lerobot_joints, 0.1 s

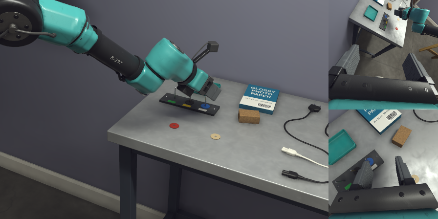R joints -11 59 77 -104 2 -105, 889 -3 98, 69 33 -65, 48 -87 6, 49. L joints 12 -1 113 48 32 115, 507 351 321, 72 -46 -52, -34 -89 31, 94. Camera 658 -1006 608, 9 86 -49, 100 -8 4
{"right_j1.pos": -10.6, "right_j2.pos": 59.4, "right_j3.pos": 77.5, "right_j4.pos": -104.4, "right_j5.pos": 2.3, "right_j6.pos": -104.6, "right_grip.pos": 53, "left_j1.pos": 12.2, "left_j2.pos": -1.4, "left_j3.pos": 113.0, "left_j4.pos": 48.0, "left_j5.pos": 32.4, "left_j6.pos": 114.5, "left_grip.pos": 100}

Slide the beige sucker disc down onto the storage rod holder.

{"right_j1.pos": -12.6, "right_j2.pos": 59.6, "right_j3.pos": 75.8, "right_j4.pos": -81.3, "right_j5.pos": 10.7, "right_j6.pos": -123.6, "right_grip.pos": 53, "left_j1.pos": 12.2, "left_j2.pos": -1.4, "left_j3.pos": 113.0, "left_j4.pos": 48.0, "left_j5.pos": 32.4, "left_j6.pos": 114.6, "left_grip.pos": 100}
